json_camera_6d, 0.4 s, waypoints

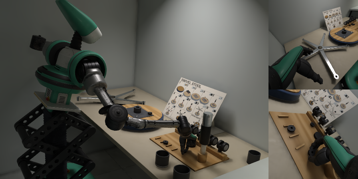R 266 326 1517, -4 96 29, 48 -24 84, 21, tips 15 27 125, 25 63 126, 7 63 125, -9 40 60, -21 39 54. L -393 -141 2224, 8 98 -19, -96 2 -27, 96, tips 15 12 123, 21 -106 124, 4 -106 125, -12 -107 122, -28 -104 102. Base. Camera 761, 5 -96 -29
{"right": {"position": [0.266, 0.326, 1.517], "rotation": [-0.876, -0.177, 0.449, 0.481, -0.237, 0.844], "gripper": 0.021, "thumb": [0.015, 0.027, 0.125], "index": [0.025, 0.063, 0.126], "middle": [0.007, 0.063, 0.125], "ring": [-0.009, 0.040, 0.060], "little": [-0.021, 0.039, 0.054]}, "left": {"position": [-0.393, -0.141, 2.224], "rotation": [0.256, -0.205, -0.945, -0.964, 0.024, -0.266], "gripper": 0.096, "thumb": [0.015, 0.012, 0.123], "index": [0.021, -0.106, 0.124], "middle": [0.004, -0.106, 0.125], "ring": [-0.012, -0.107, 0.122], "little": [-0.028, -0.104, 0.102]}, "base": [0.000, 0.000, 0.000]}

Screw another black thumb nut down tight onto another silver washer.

{"right": {"position": [0.262, 0.299, 1.518], "rotation": [-0.888, -0.169, 0.427, 0.458, -0.252, 0.852], "gripper": 0.006, "thumb": [0.017, 0.041, 0.121], "index": [0.023, 0.055, 0.123], "middle": [0.006, 0.058, 0.123], "ring": [-0.009, 0.041, 0.057], "little": [-0.021, 0.040, 0.052]}, "left": {"position": [-0.392, -0.141, 2.225], "rotation": [0.256, -0.205, -0.945, -0.964, 0.023, -0.266], "gripper": 0.096, "thumb": [0.015, 0.012, 0.123], "index": [0.021, -0.106, 0.124], "middle": [0.004, -0.106, 0.125], "ring": [-0.012, -0.107, 0.122], "little": [-0.028, -0.104, 0.102]}, "base": [0.000, 0.000, 0.000]}
